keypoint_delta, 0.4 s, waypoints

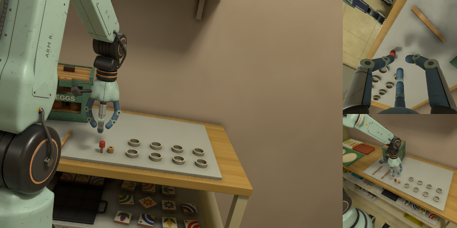R -150 391 850, -1 100 0, -15 0 99, 30, tips 0 -23 146, 20 12 146, -20 12 146. Base. Camera 488, 6 35 94, 98 -18 0

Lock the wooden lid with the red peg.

R512518484500500500501502491t500501500i499499500m500500500 B500500500
